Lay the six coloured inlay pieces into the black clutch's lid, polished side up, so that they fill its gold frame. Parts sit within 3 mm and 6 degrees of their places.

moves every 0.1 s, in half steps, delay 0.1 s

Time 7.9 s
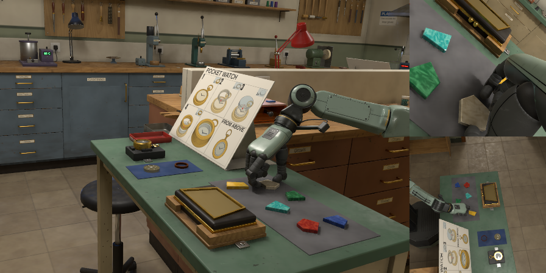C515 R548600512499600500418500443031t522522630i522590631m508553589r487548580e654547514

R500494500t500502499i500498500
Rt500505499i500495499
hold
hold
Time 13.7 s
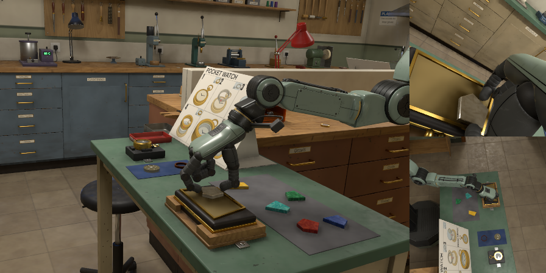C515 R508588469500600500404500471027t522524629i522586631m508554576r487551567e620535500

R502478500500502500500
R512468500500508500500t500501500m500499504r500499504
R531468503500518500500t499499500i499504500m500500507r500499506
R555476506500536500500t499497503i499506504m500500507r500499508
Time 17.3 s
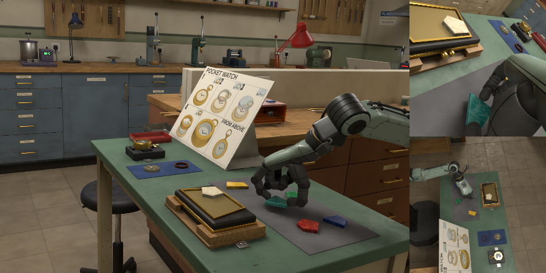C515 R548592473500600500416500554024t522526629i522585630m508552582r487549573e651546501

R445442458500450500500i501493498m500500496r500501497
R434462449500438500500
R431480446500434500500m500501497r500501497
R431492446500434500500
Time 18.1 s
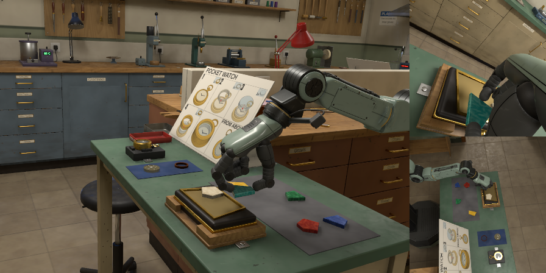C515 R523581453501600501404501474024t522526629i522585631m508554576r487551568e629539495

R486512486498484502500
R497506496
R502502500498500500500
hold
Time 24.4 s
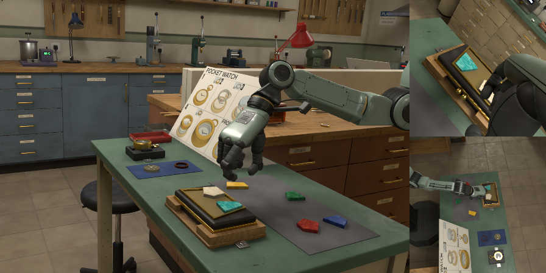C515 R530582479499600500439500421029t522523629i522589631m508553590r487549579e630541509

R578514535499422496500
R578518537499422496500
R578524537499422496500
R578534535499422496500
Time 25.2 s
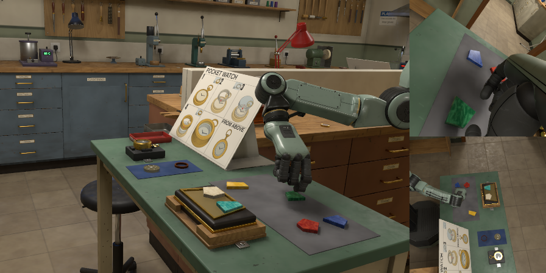C515 R560594492499600499535500406029t522523629i522589631m508553590r487549579e630541513

hold
R500500500500500500500
hold
hold
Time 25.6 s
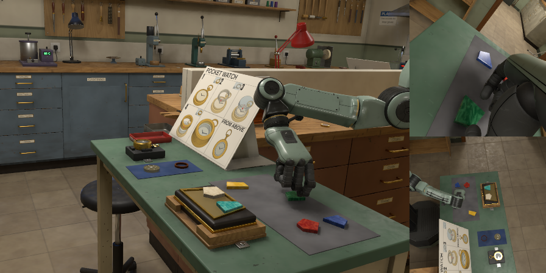C515 R561595492500600500537500407029t522523629i522589631m508553590r487549579e630541513

R500508498
R500514498
R500516498500498500500
R500514500
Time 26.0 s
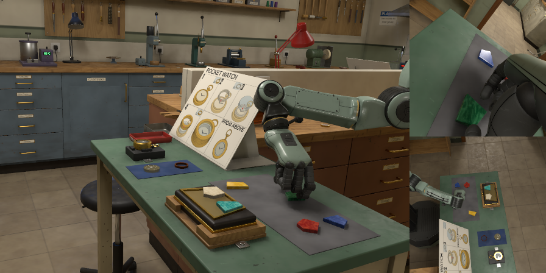C515 R561598492500600500537500407029t522523629i522589631m508553590r487549579e630541513

R500508500
hold
hold
Rt500503500i500497500
Rt501504500i501496500
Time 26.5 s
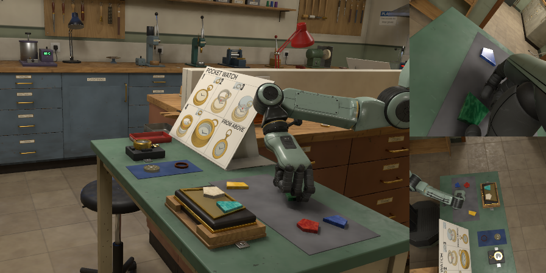C515 R561599492500600500538500407028t522523629i522589631m508553590r487549579e630541513

Ri501495500
Rt501504500i501495500
Rt500504500i500495500
Ri501495500
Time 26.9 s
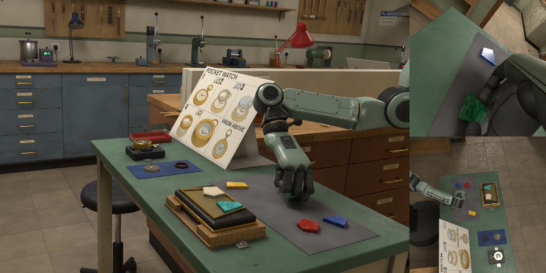C515 R561599492500600500538500407020t522528629i523582631m508553590r487549579e630541513

Rt500503500i501495500
Rt500500499i500498499m500500499
R500502500t500502498i500497498m500500497r500500498
Rt500505497i500495497m500499496r500500496
Ri501495498m500500496
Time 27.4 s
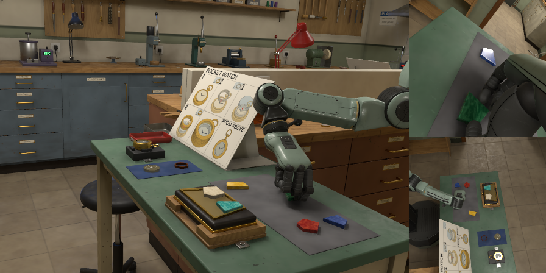C515 R561599492500600500538500407019t522529629i523581630m508553587r487549577e630541513

Rt500506498i501493498m500500496r500500496
Rt500505498m500500496r500500497
Rm500500496r500500497
Rm500500496r500501497
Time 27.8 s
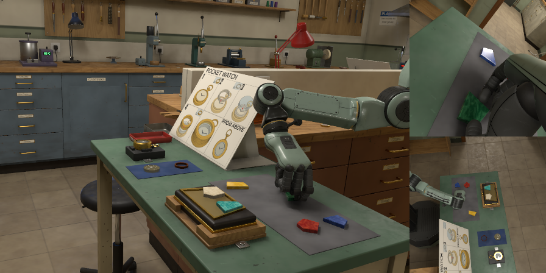C515 R561599492500600500538500407018t523529629i523581630m508553583r487549573e630541513

hold
Rm500500497r500501497
Rm500500497r500501497
hold
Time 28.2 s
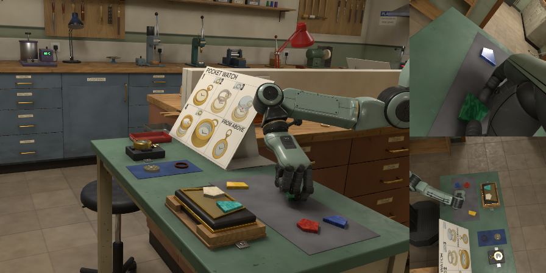C515 R561599492500600500538500407019t523529629i523581631m508553578r487550570e630541513

R498488498500504500500m500501498r500501498
R495468497500508500500
R485448494500522500500
R472438488500542500500
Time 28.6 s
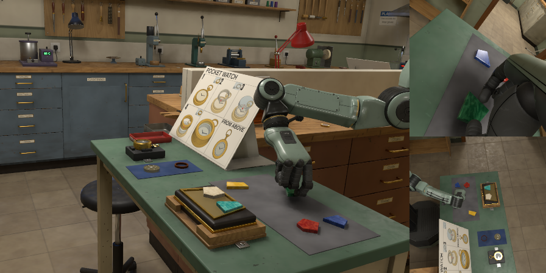C515 R559592491500600500530500404019t523530629i523581631m508554576r487551567e631541513

R461444484500558500500
R459458482500564500500
R457470482500564500500
R457476482500564500500
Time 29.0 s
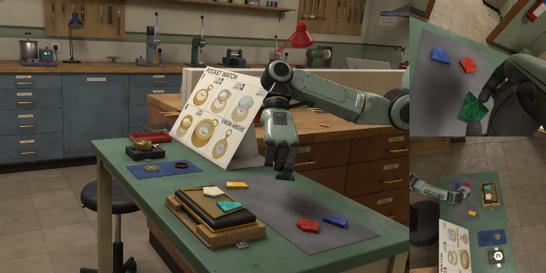C515 R551583488500600500490500401019t523530629i523581631m508554576r487551567e633542513

R457482480498564500500
R457488480498564502500
R457490482500564502500
R457492482500564502500
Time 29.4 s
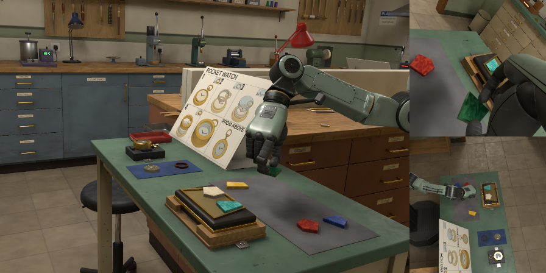C515 R541579483501600500440500420019t523530629i523581631m508554576r487551567e637543510

R457494482500564502500
R457496480500564502500
R457498480502564502500
R457498482502562502500
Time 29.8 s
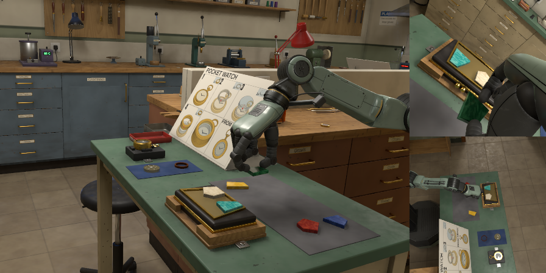C515 R532578480501600499412501453019t523530629i523581631m508554576r487551567e638544508

R459500482503562504500
R459502482502562502500
R459502482502562502500
R457504482502562502500
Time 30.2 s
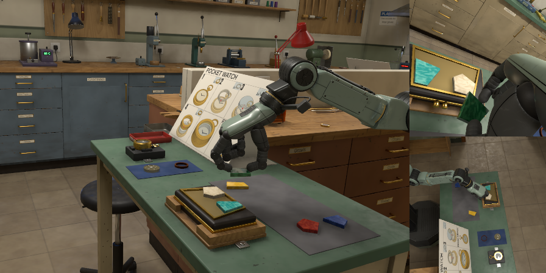C515 R522578475501600500400501504019t523530629i523581631m508554576r487551567e633541501

R457506480502564502500
R457506480502564502500
R457506482502562502500
R461508482502558500500
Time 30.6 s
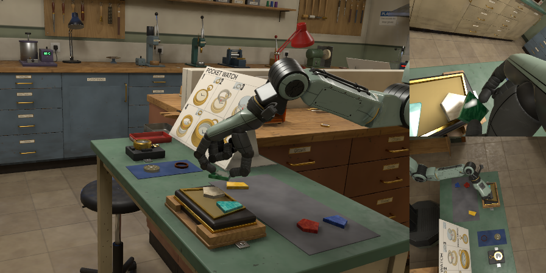C515 R513579471500600500413500550019t523530629i523581631m508554576r487551567e620534492

R463508483502554500500
R470508486502546500500
R474508488500538500500
R476508489500534502500
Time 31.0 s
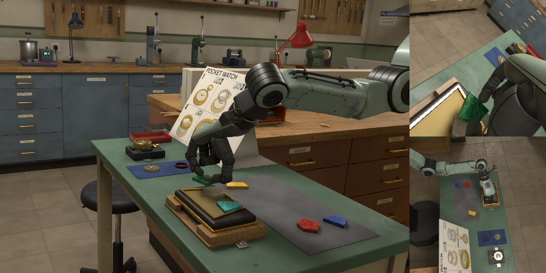C515 R506581468501600500434500575019t523530629i523581631m508554576r487551567e610526484

R478508491500532502500
R483510492500528500500
R485512494500522500500
R489508496500514500500
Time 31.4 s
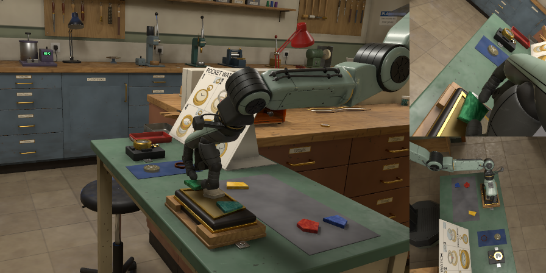C515 R502584467500600500453500588019t523530629i523581631m508554576r487551567e598513478

R496504499500506500500
R500500500
hold
hold
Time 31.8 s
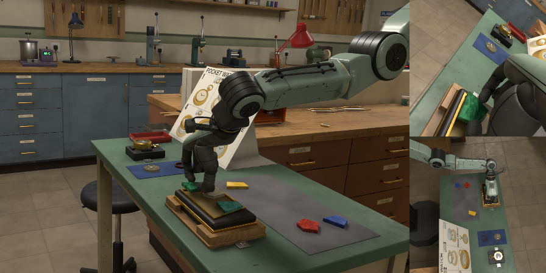C515 R501585466500600500457500590019t523530629i523581631m508554576r487551567e594507476

R502502500
R504504499500498500500
R504508501
R504512501
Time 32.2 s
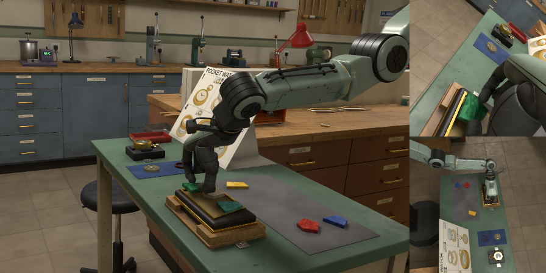C515 R501586466500600500456500590019t523530629i523581631m508554576r487551567e595508476

R502512502
R500510500r500501500
R498506500t500502499i501496499
Rt500499500i500500501r500499500
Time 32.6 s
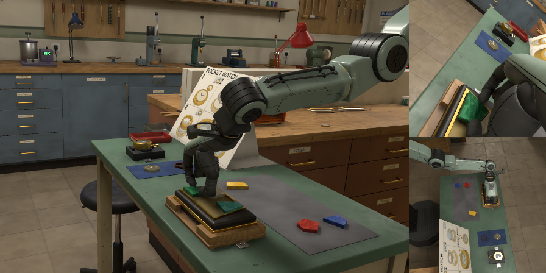C515 R502588466500600500456500590019t523530629i523581631m508554576r487552567e594508476

R500500500i500501500r500499500
hold
Rt500498500i500502499
Rt500498500i499503500m500500501r500500501
Rt500498500i499504500m500499506r500498506
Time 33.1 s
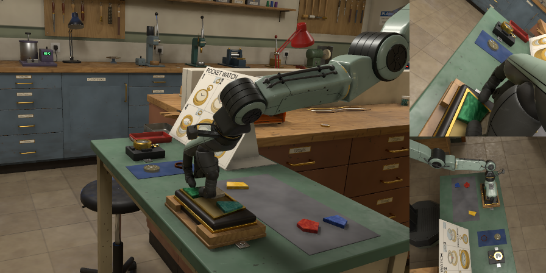C515 R502588466500600500456500590021t522528629i523583631m508554576r487551567e594508476

Rm500498509r500497507
Rm500500507r500499507
Rm500500504
hold
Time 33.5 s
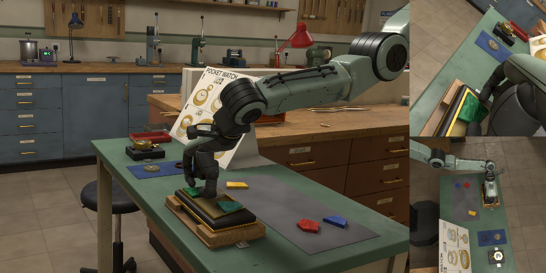C515 R502588466500600500456500590024t522526629i522586631m508552584r487548574e594508476

hold
R500488500
R500476502
R505472507500492500500m500500502r500499502
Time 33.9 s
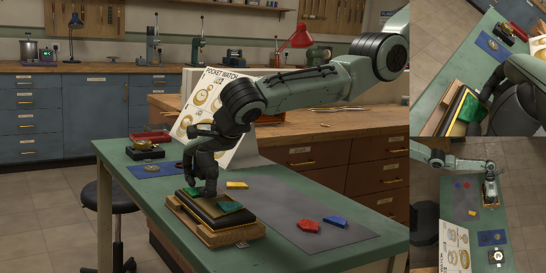C515 R501586466500600500456500590024t522526629i522586631m508552585r487549576e595509476

R510474515500486498500m500500503r500499503
R513476520500484500500t500499500m500500503
R516480526500478500500t499496500i499504500m500500502
R521488533502472500500t496493506i498507505r500500501
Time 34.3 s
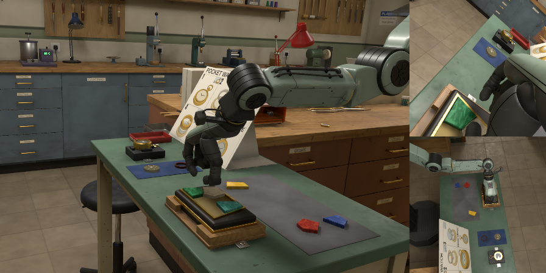C515 R503581469500600500449500586024t522526629i522586631m508552588r487548579e601517480

R522492539500468500500t497493509i498508509m500500501
R524494539500466500500t497495508
R524494541500464500500t499497504i499502504
R532496550500456500500t500498502
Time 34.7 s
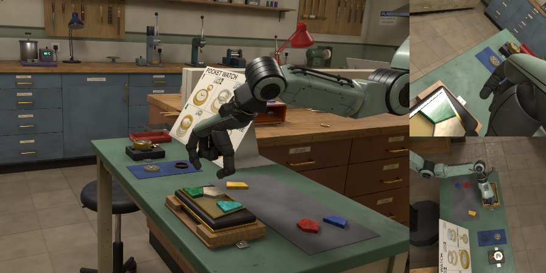C515 R508578477500600500430500572036t519518637i520595639m508552589r487548580e612529489

R538502563500446500500
R542508566500444500500t501499501
R540512565500446500500
R537516561500446500500
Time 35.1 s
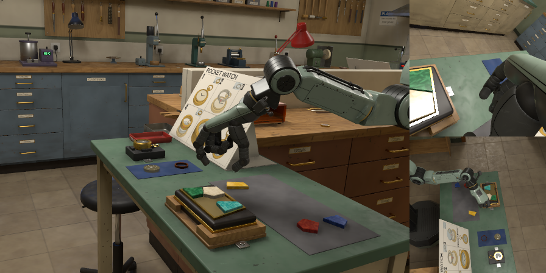C515 R516579489500600500409500541039t519516639i520596640m508552590r487548580e627539500

R535526559500448500500
R535538557500450500500
R532546554500454500500
R524546537500468500500
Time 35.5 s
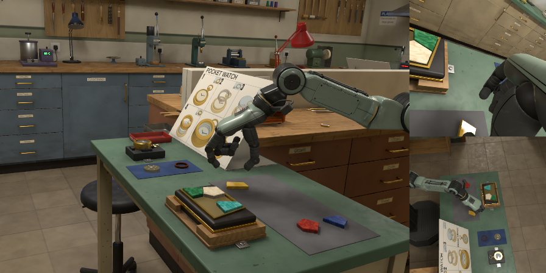C515 R524585504500600501400500497039t520516640i520596640m508552590r487548580e640544511

R513544520500484500500
R505528507500494500500
hold
hold
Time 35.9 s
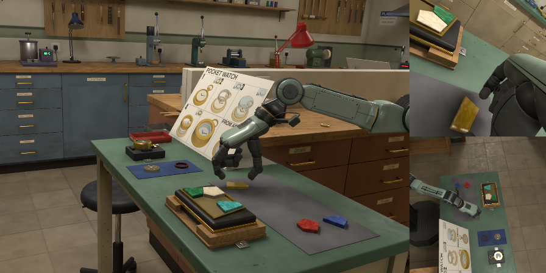C515 R527593508500600500401500485039t520516640i520596640m508552590r487548580e642545512

hold
R498506500
R498514500
R498520500
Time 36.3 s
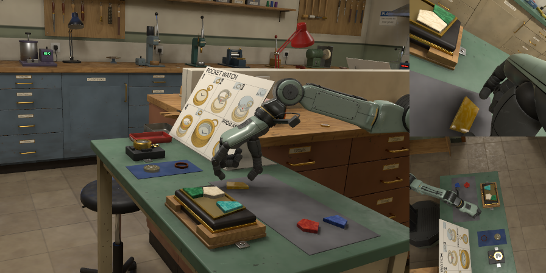C515 R527594508500600500401500485039t520516640i520596640m508552590r487548580e642545512

R500522500t501502496i501499497
R500516500t502505491i502495492
R500510500t502505491i502496492
R500504500t501505493i501496494
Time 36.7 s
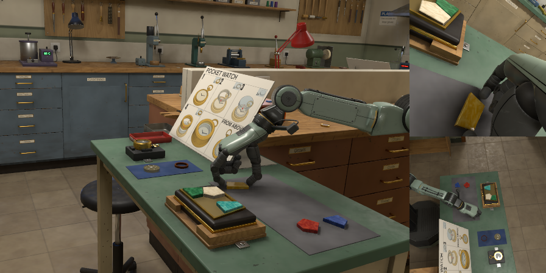C515 R527598508500600500401500485033t521520633i521592634m508552590r487548580e642545512

Rt501504497i501496497
Rt500504499i500495499
Ri500496500
Rt500502500i500495500
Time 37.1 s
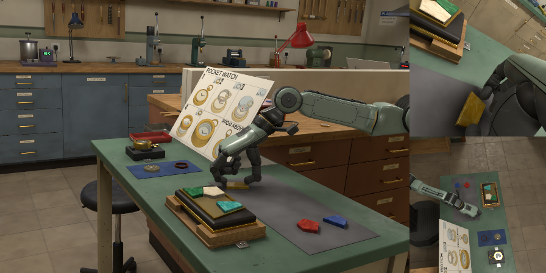C515 R527598508500600500401500486026t522524629i522587630m508552590r487548580e642545512

R500502500t500499501i500499499
Rt500500501i500498499m500500497r500501497
Rt500502500i501496498m500500496r500500496
Rt501505498i501493498
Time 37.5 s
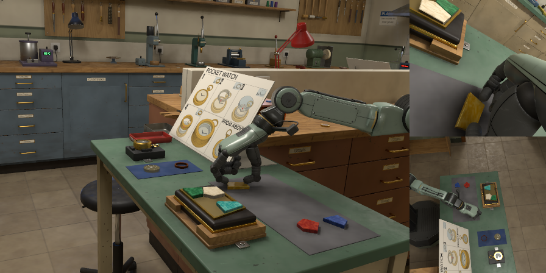C515 R527598508500600500401500486023t522526629i523584630m508552588r487549578e642545512

R500498500t501503499i501496500m500500496r500500497
R499476496498502500500t501504499i500497500m500500496r500500497
R496452488498506500500t500503500i500497500m500500496r500500497
R495452482500510500500t500499501i500501501m500500503r500500503
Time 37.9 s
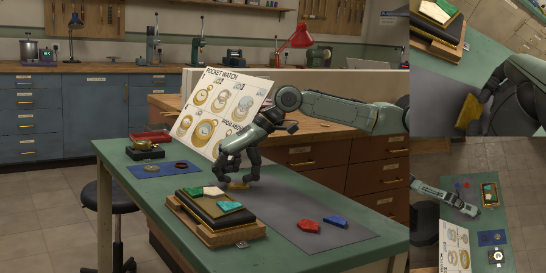C515 R527596508500600500401500486017t522530628i523579629m508552583r487548574e642545512

R498476488t500501501i500499502m500500508r500500507
R499494496500502498500t500504501i500497502m500500507r500500506
hold
Rt500505500i501495500
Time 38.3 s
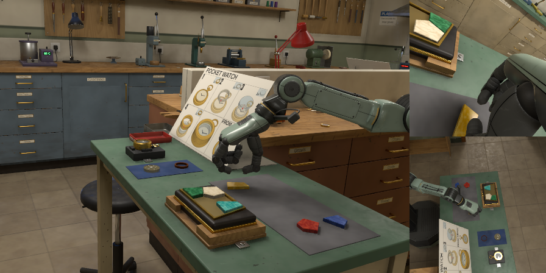C515 R526590505500600500400500491012t523533629i523576631m508552589r487548579e641544511

Rt500504500i501494500
Ri501494500
Rt499502500i500495500
Rt499503500i500494500
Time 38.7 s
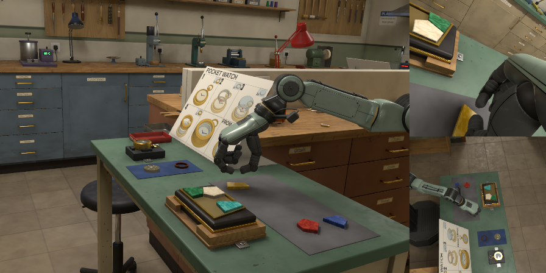C515 R526590506500600500400500491004t523538629i525569631m508552589r487548580e641544511

Rt500503500i501494500
Rt500504500
Ri499505499
R503502504500492500500t500498499i498510499
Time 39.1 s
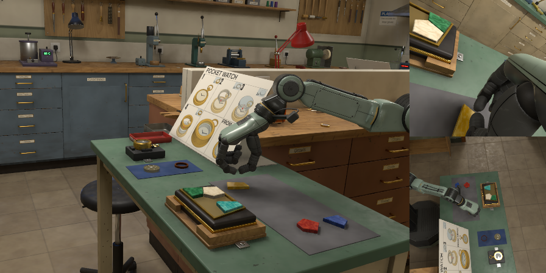C515 R526590506500600500400500491000t522541629i525564631m508552589r487548580e641544511

R505504509500486502500t500493500i498513500
R503512510500486502500t500490501i498512500
R503518506500490500500t500489501i498511500
R500512502t500490500i499511500
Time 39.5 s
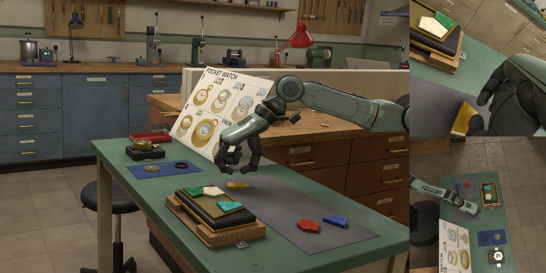C515 R527592507500600500402500482012t522534629i523579631m508552589r487548580e641545512

R500504500t500490502i499510502
Rt498489507i498510507
Rt496491509i497509509
Ri498505507
